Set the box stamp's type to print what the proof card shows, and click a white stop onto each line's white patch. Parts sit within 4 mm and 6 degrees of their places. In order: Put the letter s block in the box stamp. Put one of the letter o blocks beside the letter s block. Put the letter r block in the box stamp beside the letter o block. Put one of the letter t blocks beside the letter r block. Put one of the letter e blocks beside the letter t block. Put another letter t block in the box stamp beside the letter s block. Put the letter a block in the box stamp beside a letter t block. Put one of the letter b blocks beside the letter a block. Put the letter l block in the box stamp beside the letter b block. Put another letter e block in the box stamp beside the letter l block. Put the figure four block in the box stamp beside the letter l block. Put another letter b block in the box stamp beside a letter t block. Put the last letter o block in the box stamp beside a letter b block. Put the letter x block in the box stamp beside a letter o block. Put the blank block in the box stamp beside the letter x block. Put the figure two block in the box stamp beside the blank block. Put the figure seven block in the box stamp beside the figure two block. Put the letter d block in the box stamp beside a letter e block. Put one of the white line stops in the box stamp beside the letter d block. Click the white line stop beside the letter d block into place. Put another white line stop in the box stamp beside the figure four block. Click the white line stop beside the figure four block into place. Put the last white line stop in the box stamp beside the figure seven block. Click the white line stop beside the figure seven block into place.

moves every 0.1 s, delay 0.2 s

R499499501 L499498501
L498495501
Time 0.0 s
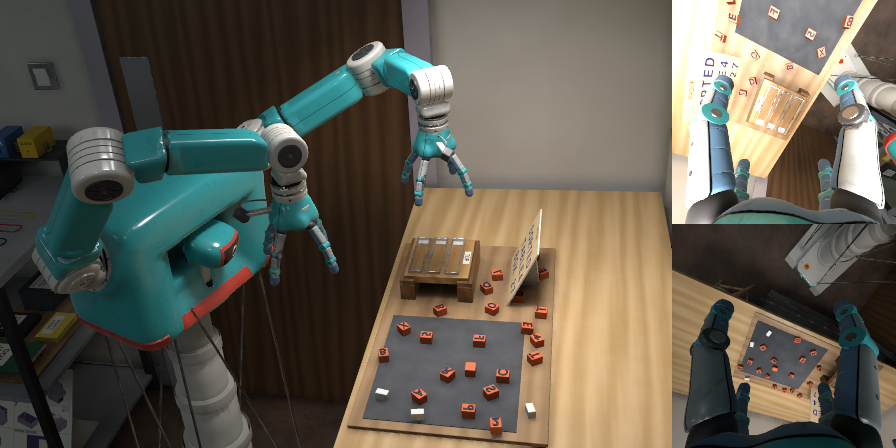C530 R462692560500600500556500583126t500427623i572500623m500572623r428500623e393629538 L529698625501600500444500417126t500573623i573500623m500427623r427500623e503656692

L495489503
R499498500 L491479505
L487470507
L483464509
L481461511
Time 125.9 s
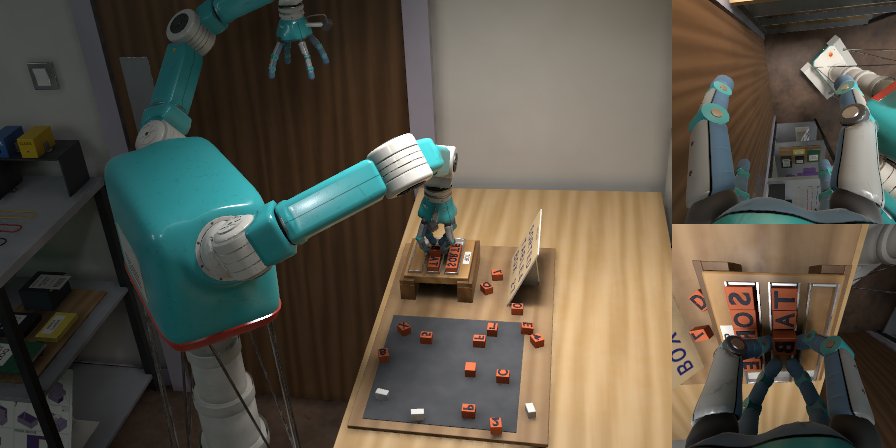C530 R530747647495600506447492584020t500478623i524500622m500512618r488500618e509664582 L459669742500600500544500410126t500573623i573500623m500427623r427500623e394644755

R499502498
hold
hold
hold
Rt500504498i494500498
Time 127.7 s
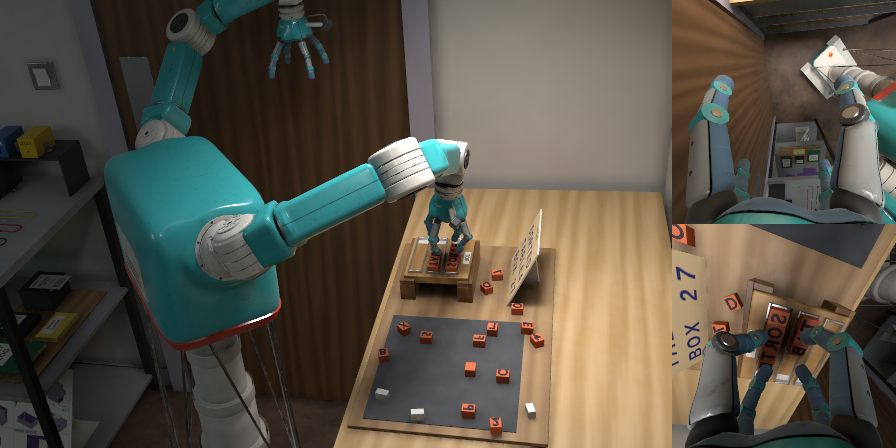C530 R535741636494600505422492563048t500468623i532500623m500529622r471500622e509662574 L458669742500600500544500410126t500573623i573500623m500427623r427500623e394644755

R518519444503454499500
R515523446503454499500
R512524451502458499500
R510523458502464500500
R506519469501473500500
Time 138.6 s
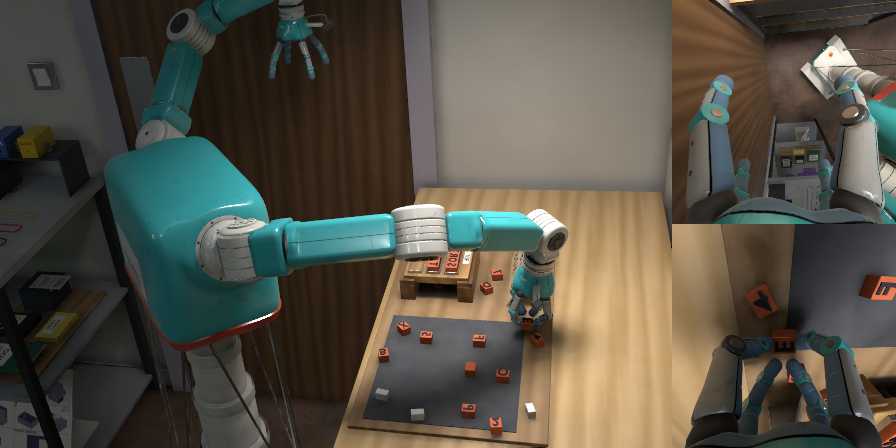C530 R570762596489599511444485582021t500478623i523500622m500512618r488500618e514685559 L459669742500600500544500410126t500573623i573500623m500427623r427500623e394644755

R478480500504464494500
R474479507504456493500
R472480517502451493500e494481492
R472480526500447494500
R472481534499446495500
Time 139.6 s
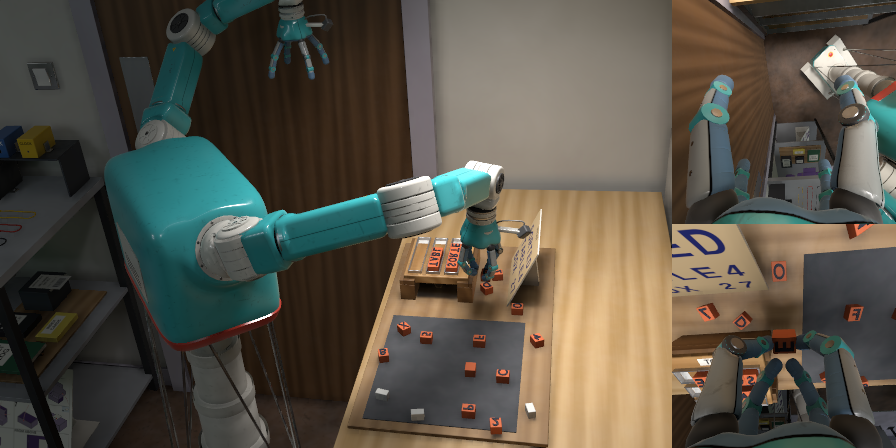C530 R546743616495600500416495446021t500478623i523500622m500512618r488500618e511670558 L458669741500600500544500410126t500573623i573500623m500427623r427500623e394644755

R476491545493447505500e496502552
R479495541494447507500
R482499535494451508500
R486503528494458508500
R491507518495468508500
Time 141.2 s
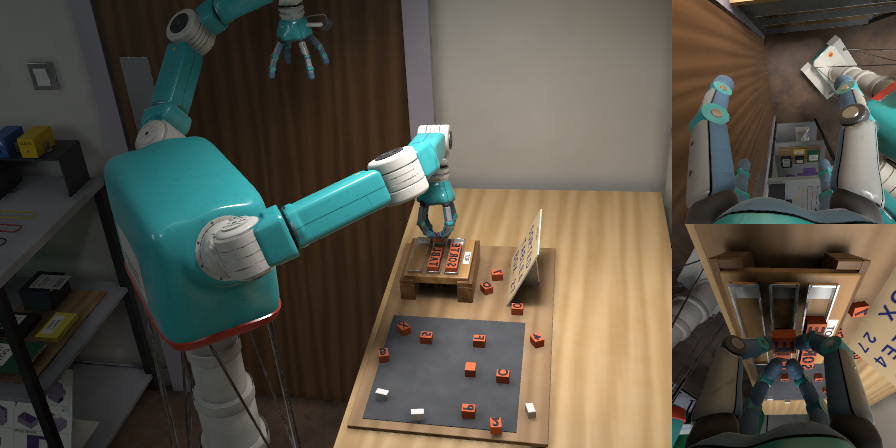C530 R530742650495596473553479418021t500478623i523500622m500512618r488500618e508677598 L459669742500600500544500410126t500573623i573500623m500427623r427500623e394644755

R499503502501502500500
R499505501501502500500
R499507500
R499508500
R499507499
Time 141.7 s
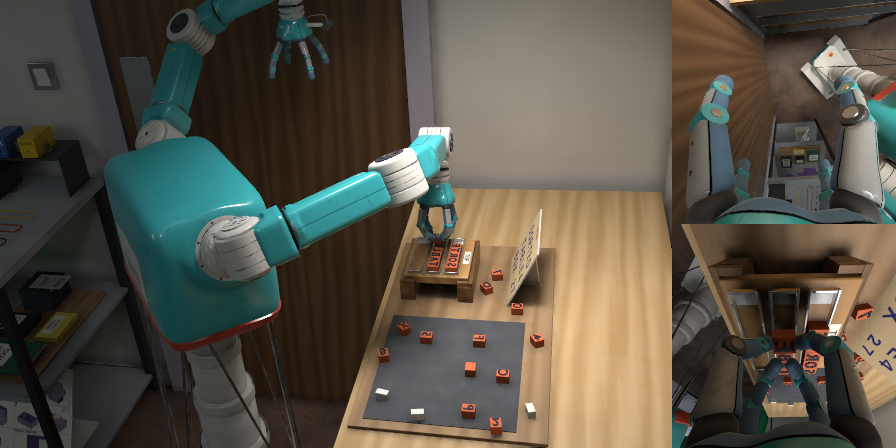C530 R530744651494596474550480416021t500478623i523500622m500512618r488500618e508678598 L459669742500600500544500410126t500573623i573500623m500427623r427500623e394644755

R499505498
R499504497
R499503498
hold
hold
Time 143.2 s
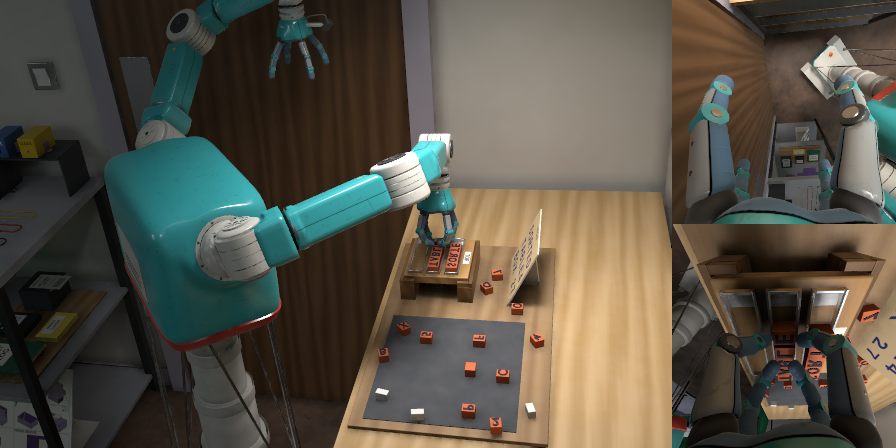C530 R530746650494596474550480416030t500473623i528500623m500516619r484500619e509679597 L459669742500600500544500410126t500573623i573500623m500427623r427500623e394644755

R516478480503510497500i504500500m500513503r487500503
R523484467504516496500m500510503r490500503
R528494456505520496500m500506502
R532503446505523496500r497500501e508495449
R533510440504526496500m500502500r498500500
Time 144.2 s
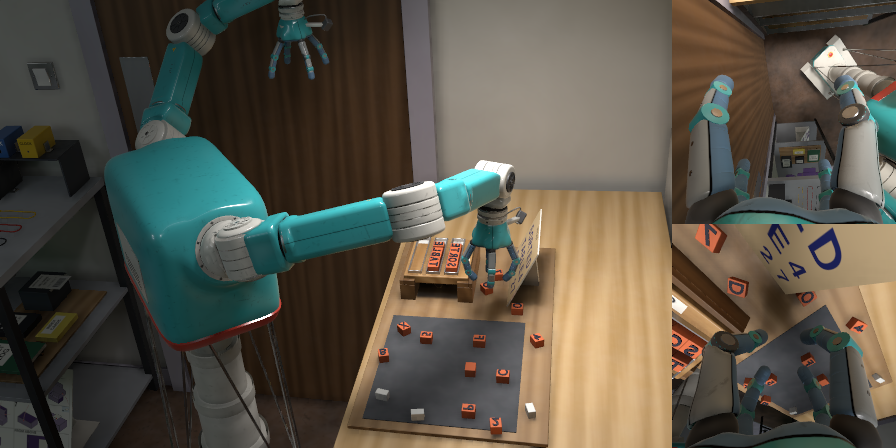C530 R556748603493599492478490403051t500468623i532500623m500532623r468500623e512677556 L459669742500600500544500410126t500573623i573500623m500427623r427500623e394644755

R524519454502518500500
R518516466502513499500
R511511478501508500500e500506497
R504505489500504500500
hold
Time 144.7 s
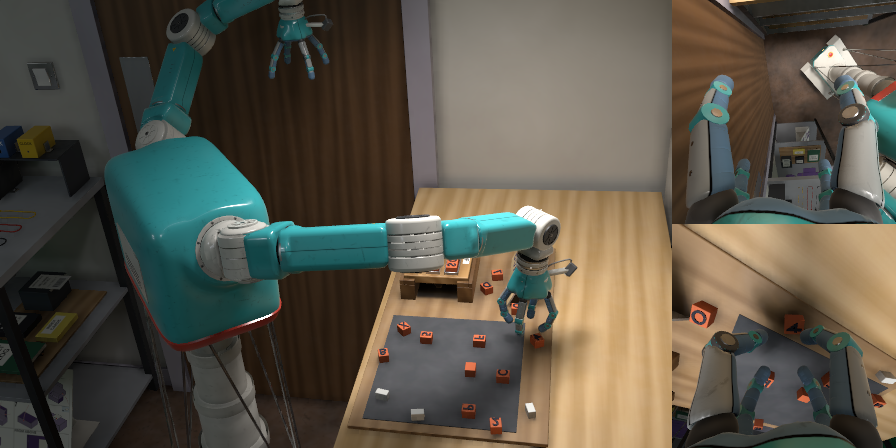C530 R566758582492600498451494413051t500468623i532500623m500532623r468500623e511683547 L459669741500600500544500410126t500573623i573500623m500427623r427500623e394644755

R499499500
hold
hold
R499503500
R499507500
R500510499
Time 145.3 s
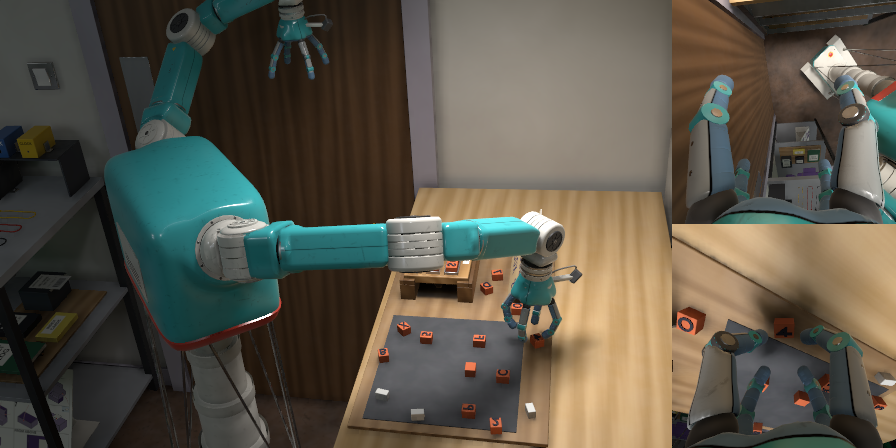C530 R567759580492600498449494414051t500468623i532500623m500532623r468500623e511684548 L458669742500600500544500410126t500573623i573500623m500427623r427500623e394644755

R500510500
R499508500
R499505500t500504500i496500500m500496500r504500500
Rt500511500i489500500m500489500r511500500
R499500499t500503499i495500499m500495499r505500499
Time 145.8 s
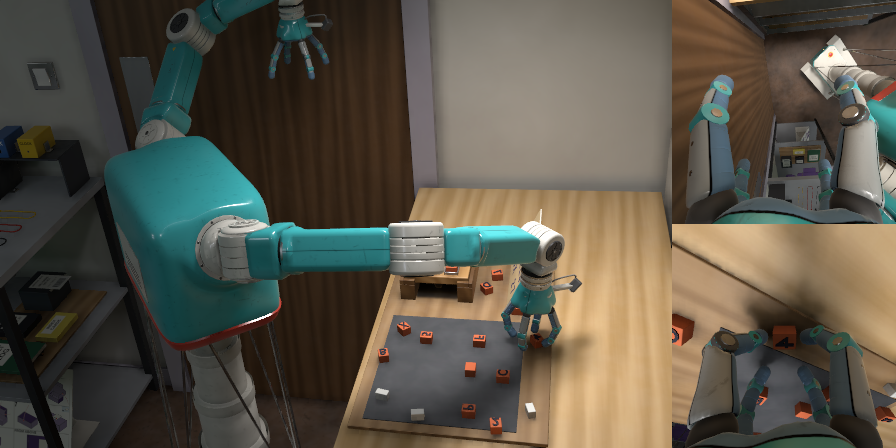C530 R567764580491600498450494414051t500468623i532500623m500532623r468500623e512686548 L459669742500600500544500410126t500573623i573500623m500427623r427500623e394644755

Rt500502500i498500500m500498500r502500500
Rt500501500i499500500m500499500r501500500
Rt500506499i494500499m500494499r506500499
Rt500509497i488500496m500488496r511500496
Rt500509497i486500495m500487495r513500495
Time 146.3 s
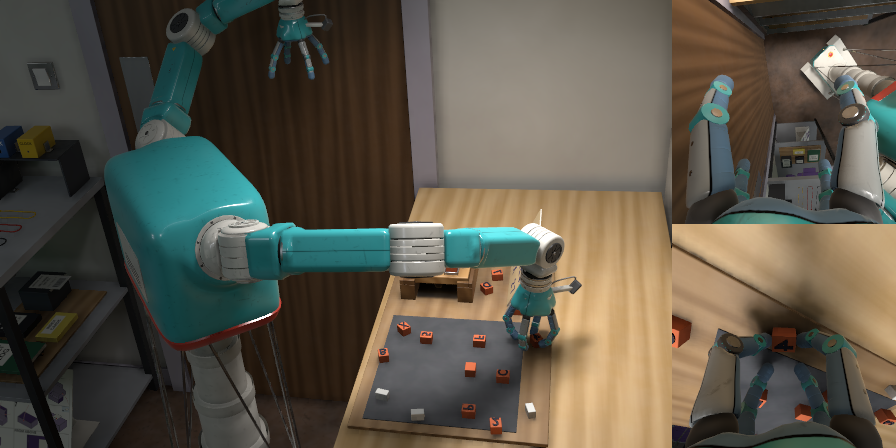C530 R567765580492600498450494414038t500474623i526500623m500526623r474500623e512687548 L459669742500600500544500410126t500573623i573500623m500427623r427500623e394644755

R500496500t500508497
R500492500t500508497m500494498
R500488500501500500500m500498499
R498485501501501500500m500499500r501500500
R492482512500508499500
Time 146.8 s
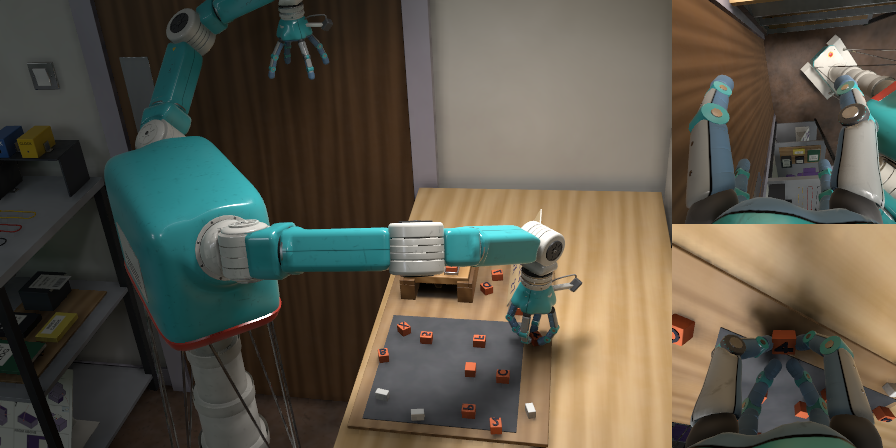C530 R568762580491600498449494414021t500477622i523500622m500512618r488500618e512686548 L459669742500600500544500410126t500573623i573500623m500427623r427500623e394644755

R485479525499517498500
R479477537499525498500
R474476546500531498500
R472476554500537498500
R471476558500542498500e500479526
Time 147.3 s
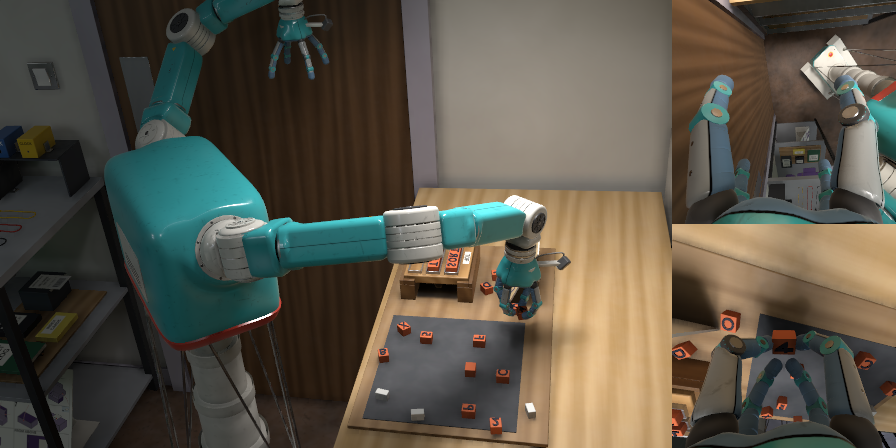C530 R560752596494600500422496437021t500477622i523500622m500512618r488500618e511677550 L459669742500600500544500410126t500573623i573500623m500427623r427500623e394644755

R471479561501545499500e500481532
R471481562501547499500e499483537
R471484562501548500500e497484542
R472486562502547501500
R474490560502544501500
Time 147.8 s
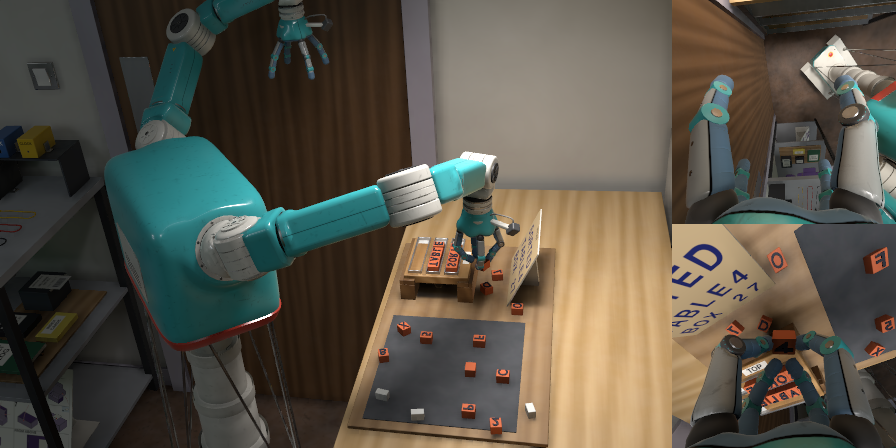C530 R547742627498600504400498507021t500477622i523500622m500512618r488500618e511669563 L459669742500600500544500410126t500573623i573500623m500427623r427500623e394644755

R476494555502541501500
R479499546502535501500
R482503537502529501500
R488508524502520501500
R493510512502512501500
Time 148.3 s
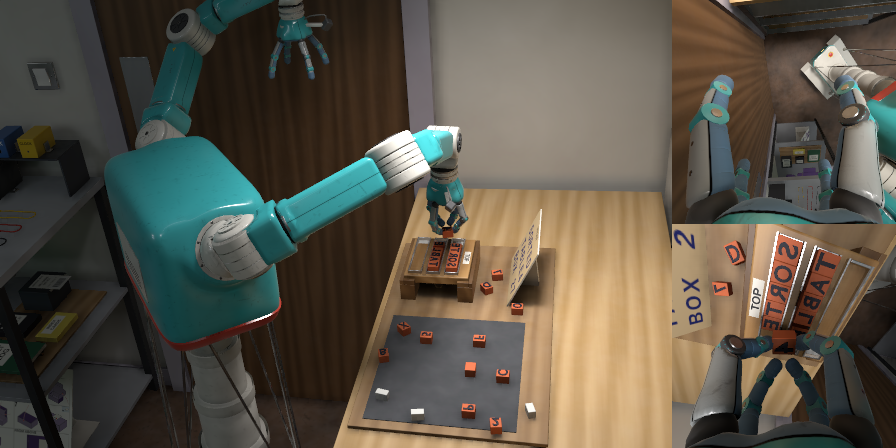C530 R535739657501600508431495573021t500477622i523500622m500512618r488500618e508665587 L458669742500600500544500410126t500573623i573500623m500427623r427500623e394644755

R497506504501506500500
R499501500500502500500
hold
hold
hold
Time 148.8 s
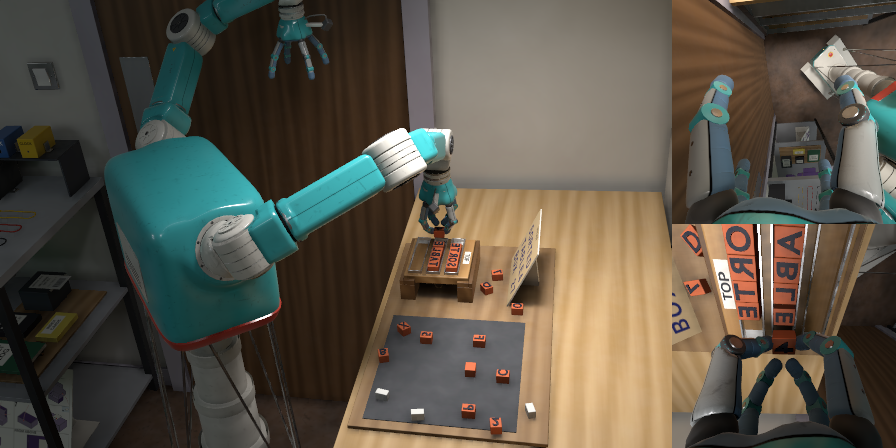C530 R533743662501600509445493583021t500477622i523500622m500512618r488500618e507666594 L458669742500600500544500410126t500573623i573500623m500427623r427500623e394644755

R500499501498501500500
R500501502495502500500
R500504502495502500500
R500505501496502501500
R500507500
R499509499
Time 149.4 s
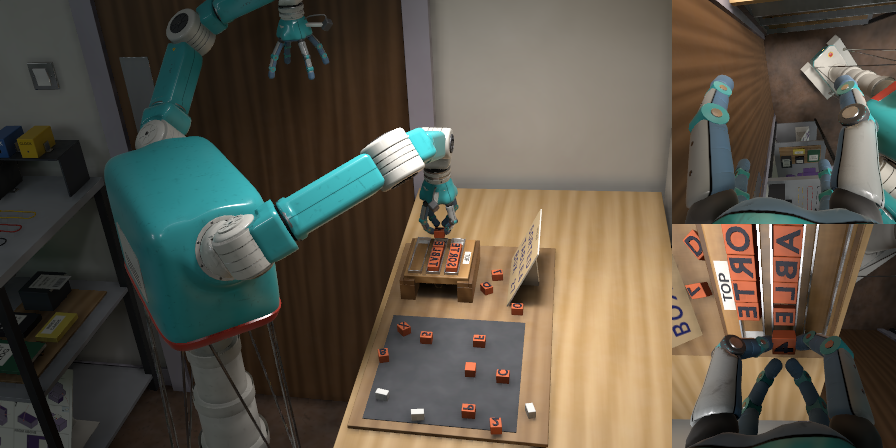C530 R533745663501600503447498585021t500477622i523500622m500512618r488500618e506669598 L458669742500600500544500410126t500573623i573500623m500427623r427500623e394644755

R498509498
R498507496
R499504495
R499502496
hold
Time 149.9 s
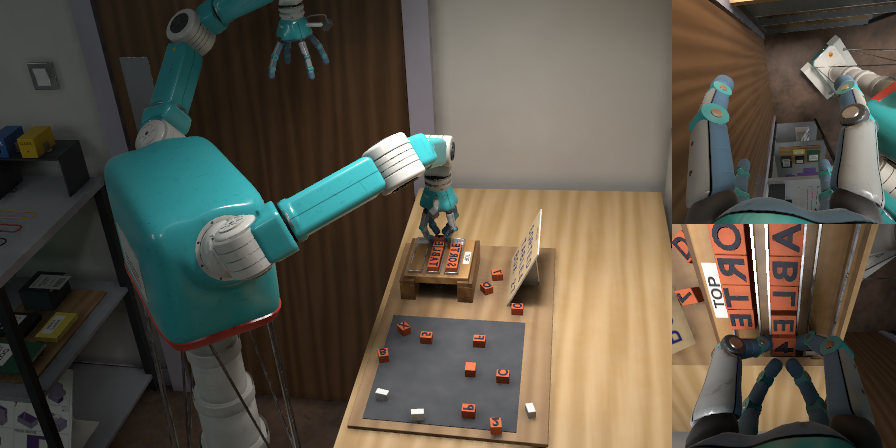C530 R533749662500600502447498585021t500477622i523500622m500512618r488500618e507671598 L459669742500600500544500410126t500573623i573500623m500427623r427500623e394644755

R499499499
hold
hold
Rt500504499i494500498
R500498500t500499500i499500500
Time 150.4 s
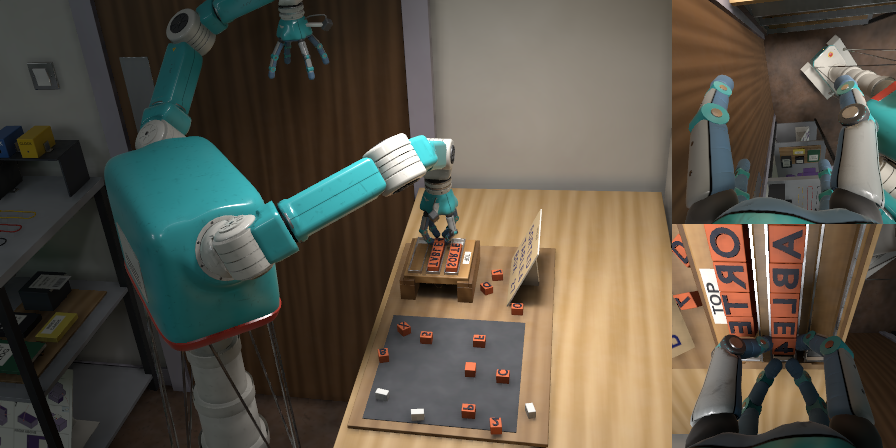C530 R533750661500600502447498585021t500477622i523500622m500512618r488500618e507671598 L459669742500600500544500410126t500573623i573500623m500427623r427500623e394644755

Rt500499500i502500500m500502500r498500500
R499498500t500497500i502500500m500503501r497500501
R499496500t500497500i503500500m500504501r496500501
R499494500m500503500r497500500
R499490499
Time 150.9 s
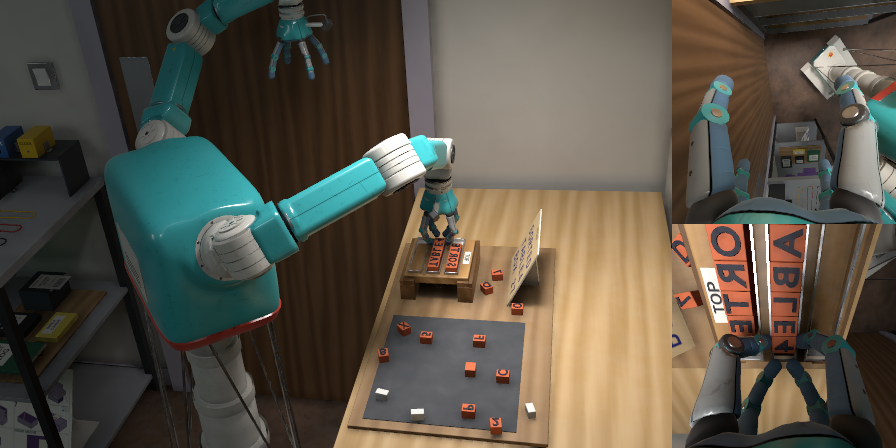C530 R533750662500600502447498585027t500474623i526500623m500514619r486500619e507671598 L459669742500600500544500410126t500573623i573500623m500427623r427500623e394644755

R498486498500499500500t500497500i503500500m500509502r491500502
R494482492499492500500t500496500i505500500m500514504r487500504
R488480482499485501500t500496500m500514504r486500504
R481484469499477503500m500510502
R477489457499471504500m500506501r494500501
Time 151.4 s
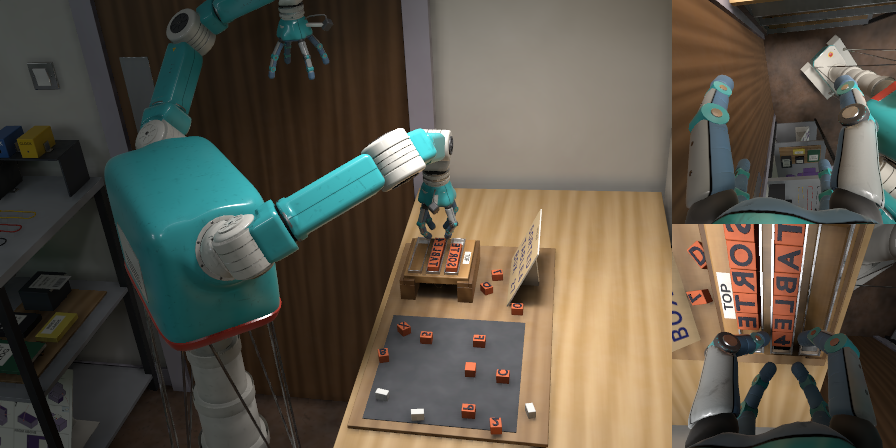C530 R531744659500600501440499580041t500470623i530500623m500524621r476500621e507667596 L459669742500600500544500410126t500573623i573500623m500427623r427500623e394644755

R474496447500467505500
R471501440501463506500
R470506437502460507500t500499500
R470510437504458507500
R471513437505458508500e494508441
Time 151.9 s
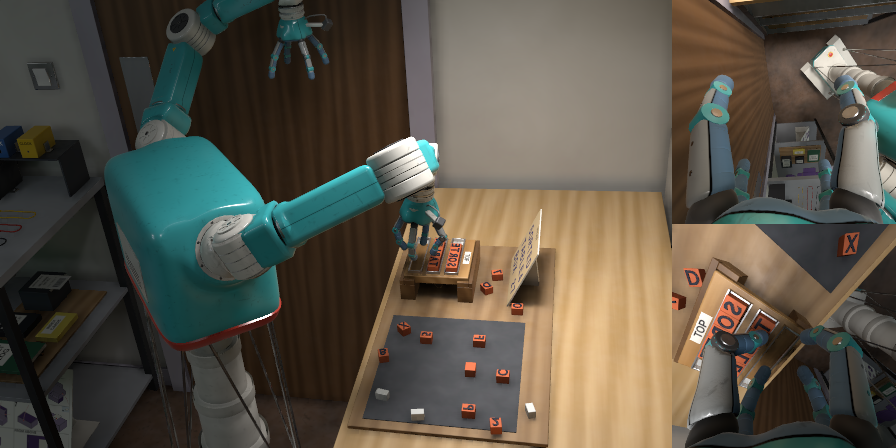C530 R517741633491600499406492532050t500468623i532500623m500532623r469500623e508660571 L459669742500600500544500410126t500573623i573500623m500427623r427500623e394644755

R471515437505458508500e490510443
R472516438506460507500e486514443
R473517439507463507500e481514445
R475517445507468507500e478512452
R478516453506474506500
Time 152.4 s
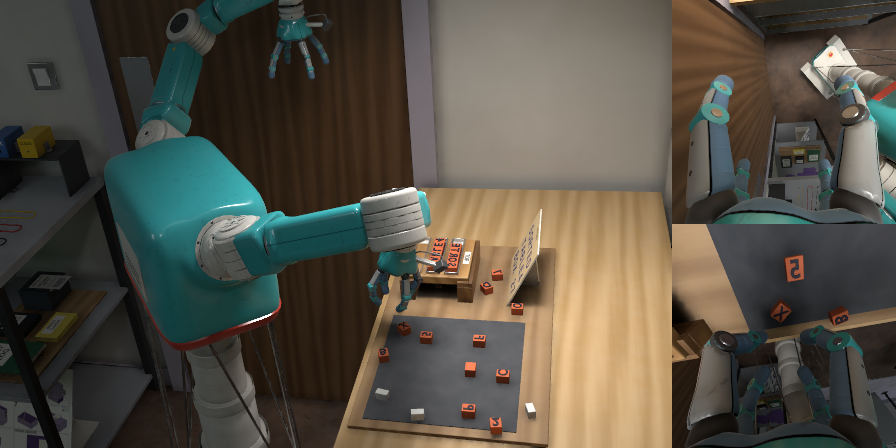C530 R500750599480598499412481456051t500467623i532500623m500532623r469500623e503665538 L459669742500600500544500410126t500573623i573500623m500427623r427500623e394644755

R484513465505481504500
R490509477503488503500
R495504489501494501500
R498501497
R499499500500500500500
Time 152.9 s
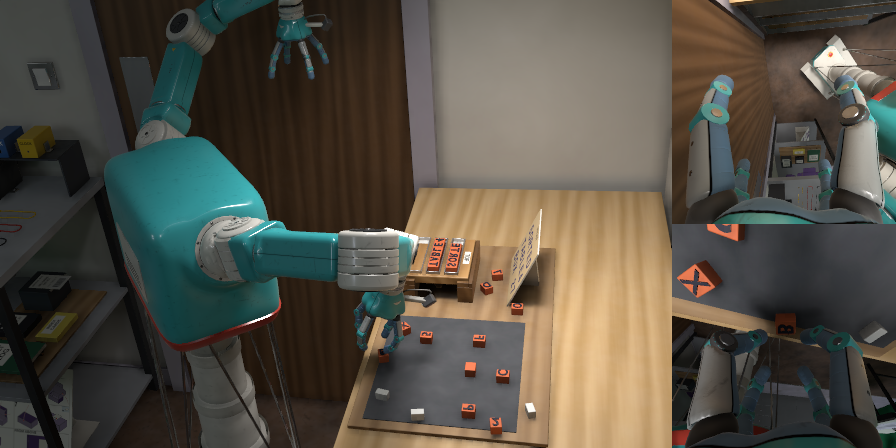C530 R491757579472596499436481425051t500467623i532500623m500532623r469500623e492671519 L458669741500600500544500410126t500573623i573500623m500427623r427500623e394644755

hold
hold
R500503500
R500508501500499500500
R500511500
R500511500
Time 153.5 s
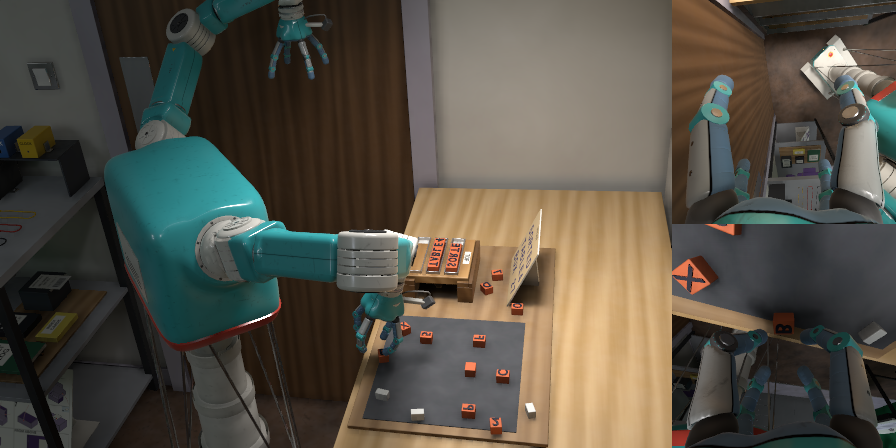C530 R490758579472596499437481425051t500467623i532500623m500532623r469500623e492671518 L458669742500600500544500410126t500573623i573500623m500427623r427500623e394644755

R499508500
R499505500t500503500i496500500m500497500r503500500
R500502500t500511500i489500500m500490500r510500500
R500501500t500503499i495500499m500496499r504500499
Rt500501500i498500500m500498500r501500500
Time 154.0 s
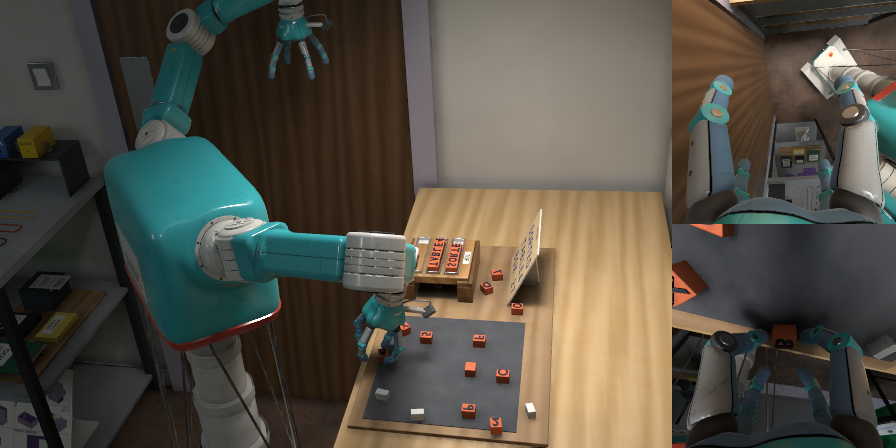C530 R490764580472596498438481424050t500468623i532500623m500531623r469500623e494673520 L458669742500600500544500410126t500573623i573500623m500427623r427500623e394644755

Rt500504500i496500500m500496500r504500500
Rt500503501m500497501r503500501
Rt500504500m500496500
Rt500501500i498500499m500499500r501500500
Rt500505498i493500497m500494498r505500498
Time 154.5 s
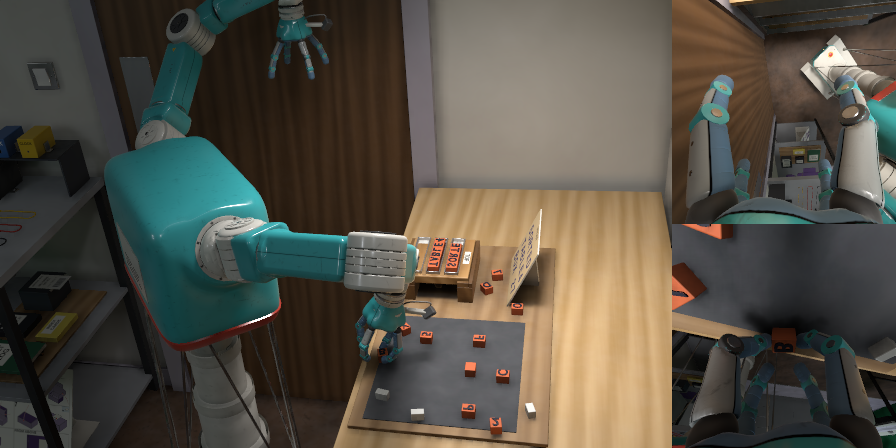C530 R491764580472596498438481424036t500475623i525500623m500524623r476500623e494673521 L458669742500600500544500410126t500573623i573500623m500427623r427500623e394644755

Rt500508497i488500495m500490496r510500496
Rt500509496i487500495m500489495r511500495
Rt500510496i487500495m500491496r509500496
hold
hold
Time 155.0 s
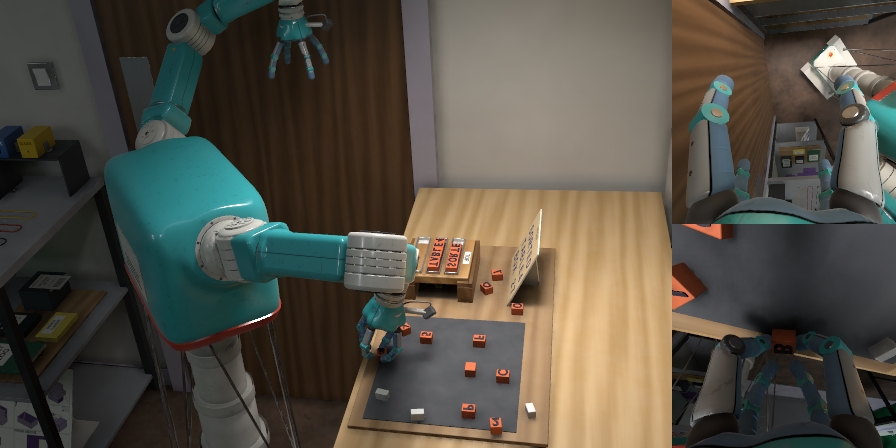C530 R491764580472596498438481424024t500476623i522500622m500514619r485500619e494673521 L458669742500600500544500410126t500573623i573500623m500427623r427500623e394644755

R499496499m500499500r501500500
R498493499499500499500
R498489499
R500486502500499500500
R505483513501492499500
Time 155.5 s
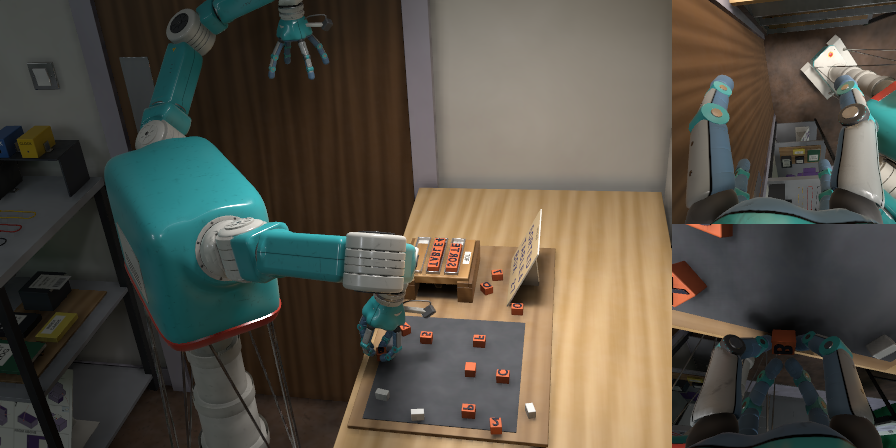C530 R490763579473596498437480424021t500477623i522500622m500511618r489500618e494673520 L458669742500600500544500410126t500573623i573500623m500427623r427500623e394644755

R510481526502483498500e515491525
R515480538502474498500e523489539
R518480546502468497500e525491549
R520480552502464497500e524493556
R522481556502462498500e520494560
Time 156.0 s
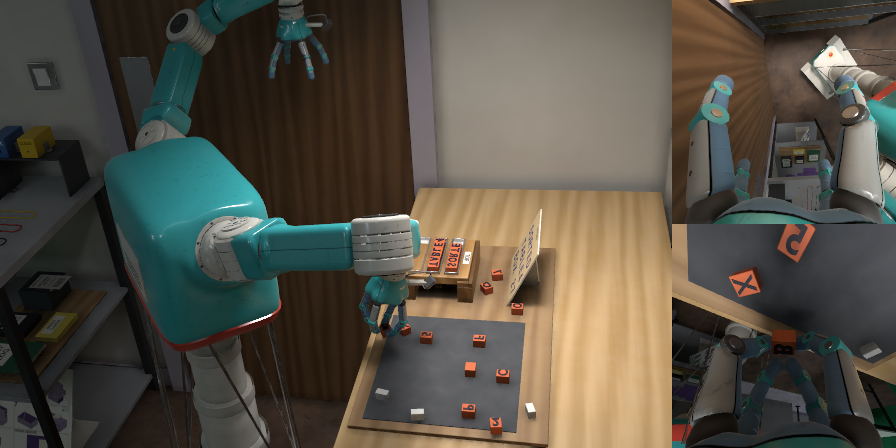C530 R496753592477597492462484409021t500477623i522500622m500511618r489500618e502668535 L458669742500600500544500410126t500573623i573500623m500427623r427500623e394644755

R522482557501462499500
R521484555500463500500
R520487549499467500500
R518490541498471500500
R514494530499479501500
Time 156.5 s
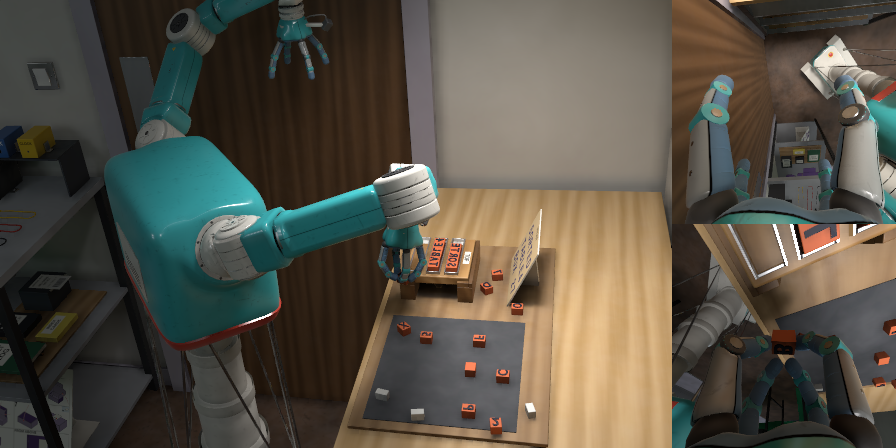C530 R508745619488598482524485404021t500477623i522500622m500511618r489500618e510667561 L458669742500600500544500410126t500573623i573500623m500427623r427500623e394644755

R509498519499487501500
R505499508500493500500
hold
hold
hold
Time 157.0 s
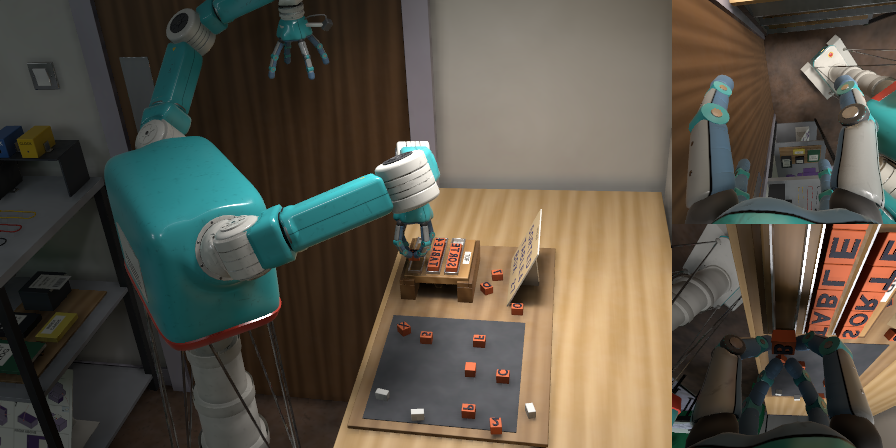C530 R516742633493597476556484419021t500477623i522500622m500511618r489500618e511669577 L459669742500600500544500410126t500573623i573500623m500427623r427500623e394644755

R499499500
hold
Ri488499495
Ri488499495
Ri488499495
R499502500500501500500i488499495
R499506500i488499495
R499509500i488499495
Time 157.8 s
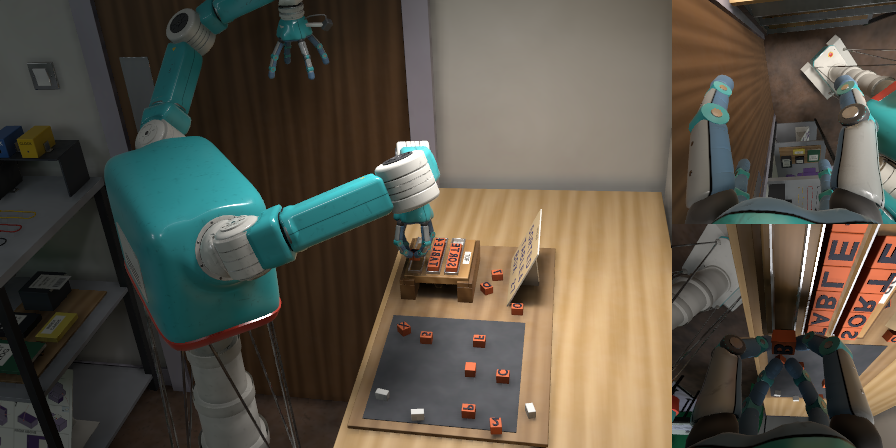C530 R516742633494597477556484418021t500477623i522500622m500511618r489500618e511669577 L459669742500600500544500410126t500573623i573500623m500427623r427500623e394644755

R499509500i488498495
R499508500i488498495
R499507499i488498495
R499505498i488498495
R499502497i488498495
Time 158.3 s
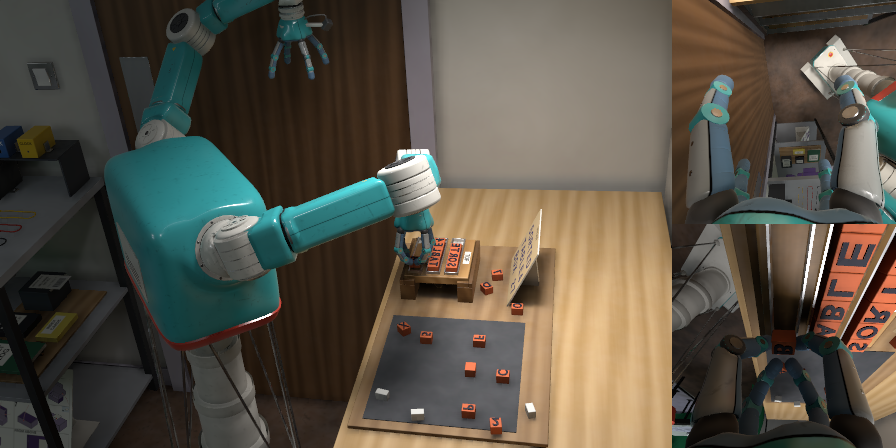C530 R516748634493597477555484418021t500477623i522500622m500511618r489500618e512672578 L458669742500600500544500410126t500573623i573500623m500427623r427500623e394644755

Ri488498495
Ri488498495
Ri488498495
Ri488498495
Rt500507497i491499497
R499498498t500502499i497500499
Rt500499500i501500500m500501500r499500500
